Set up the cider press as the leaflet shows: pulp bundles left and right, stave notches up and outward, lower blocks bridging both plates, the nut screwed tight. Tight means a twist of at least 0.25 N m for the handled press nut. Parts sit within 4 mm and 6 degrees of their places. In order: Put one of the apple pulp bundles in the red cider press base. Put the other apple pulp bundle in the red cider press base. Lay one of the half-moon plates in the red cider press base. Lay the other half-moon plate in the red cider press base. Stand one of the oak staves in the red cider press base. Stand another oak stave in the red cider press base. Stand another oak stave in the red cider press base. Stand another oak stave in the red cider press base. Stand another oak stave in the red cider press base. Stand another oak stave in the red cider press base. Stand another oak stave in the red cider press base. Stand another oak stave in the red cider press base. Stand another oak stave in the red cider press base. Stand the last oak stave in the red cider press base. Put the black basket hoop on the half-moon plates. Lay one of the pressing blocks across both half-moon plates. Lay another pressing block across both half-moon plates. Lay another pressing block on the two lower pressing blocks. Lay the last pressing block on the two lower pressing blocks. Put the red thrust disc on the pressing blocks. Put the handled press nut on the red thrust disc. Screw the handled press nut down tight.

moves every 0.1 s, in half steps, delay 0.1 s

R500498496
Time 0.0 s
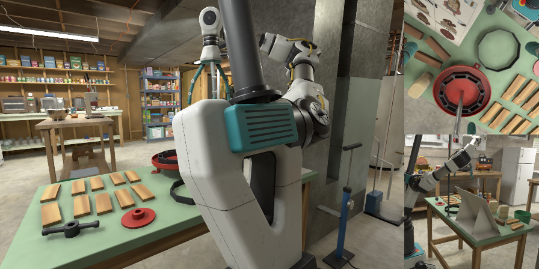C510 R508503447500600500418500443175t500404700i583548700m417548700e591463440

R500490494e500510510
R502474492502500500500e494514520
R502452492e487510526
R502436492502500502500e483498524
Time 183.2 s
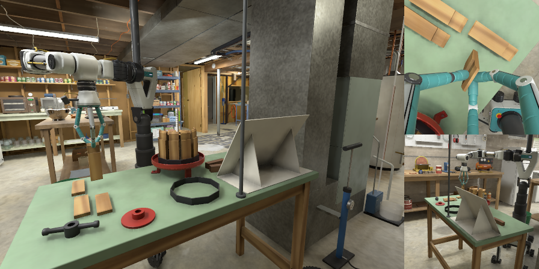C510 R394542438500600500442500581003t500489698i504505697m496505697e318457483

R551474561496384500500e508504492
R554474567494374502500e512506490
R558472569494368502500e518508486
R556474569494366504500
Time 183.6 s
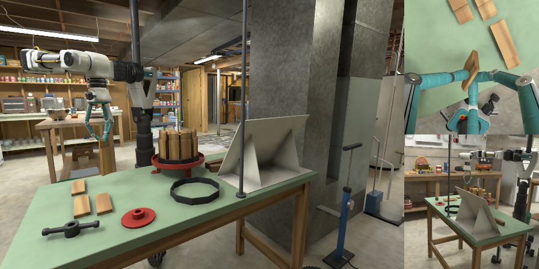C510 R402539446501600497406501534003t500489698i504505697m496505697e319457482

R556474569496366504500
R556474571496366506500
R556472571494366506500
R556472571494366508500
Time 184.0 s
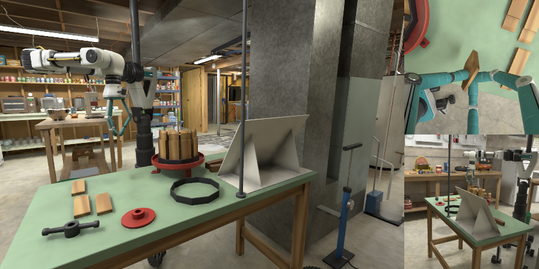C510 R411535457501600495409499459003t500489698i504505697m496505697e323457479

R554472571494366508500
R554474571494366510500
R554474571494368510500
R554472571494368510500
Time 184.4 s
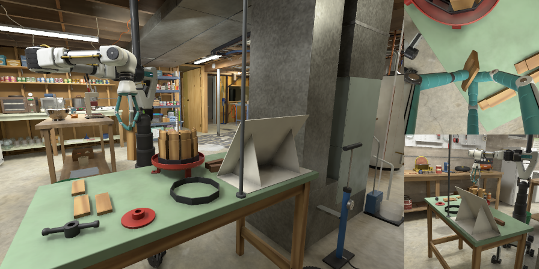C510 R421531468502600492463493407003t500489698i504505697m496505697e331457474

R554472571494368512500
R556474571492366512500
R558476573492368514500
R560476571492374514500
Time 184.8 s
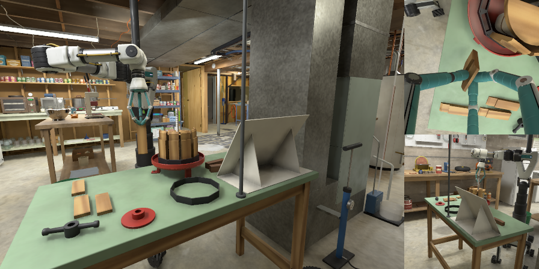C510 R430527480502599489538489408003t500489698i504505697m496505697e342457469

R561480561494394512500e583488476
R565486546496418510500
R564496521498448506500
R562506501498472504500
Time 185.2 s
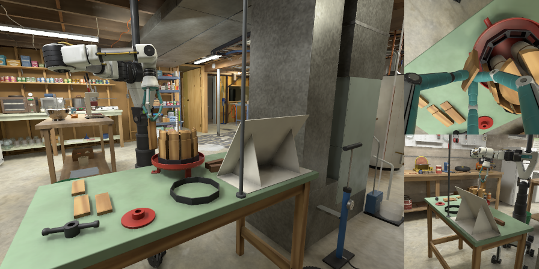C510 R440524490503599487586491450003t500489698i504505697m496505697e357456465

R550510491
R536508489
hold
R508500500
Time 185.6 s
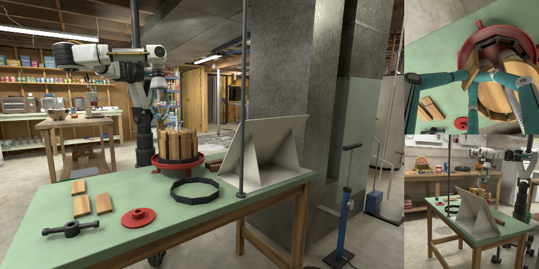C510 R450525489502599487592493462003t500489698i504505697m496505697e367456464

R502498502
hold
hold
hold
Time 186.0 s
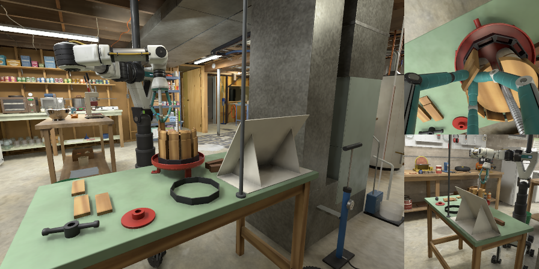C510 R451525488503599487592492462003t500489698i504505697m496505697e367456463

R498500504496500500500
R498502506
R500508506496498500500
R500510504
R496508504
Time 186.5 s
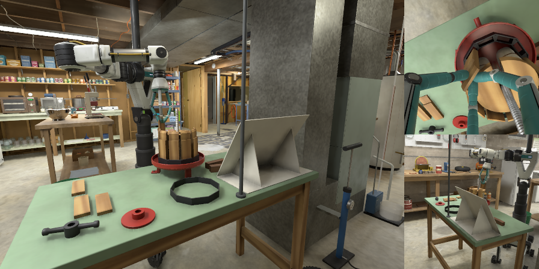C510 R451526488503599485592492462003t500489698i504505697m496505697e368456463

R492504506
R492504506
R496504506
R506504508500502502500
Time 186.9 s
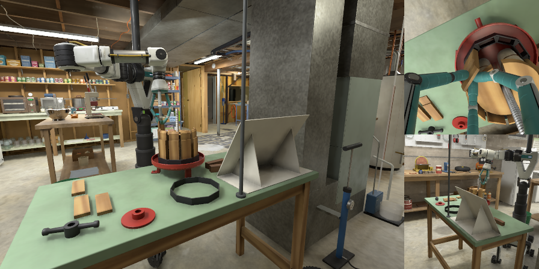C510 R450528489503599485592491462003t500489698i504505697m496505697e367457464

R514502510502502504500
R516504504506500506500
R514506490512500506500
R511510474518500506500
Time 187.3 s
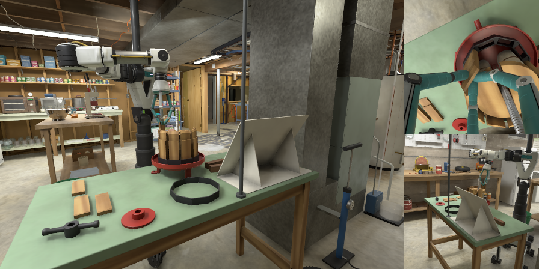C510 R451529490501599486592493462003t500489698i504505697m496505697e370457463

R509512464522500507500
R505516468520500504500
R503516476514500502500
R500510488
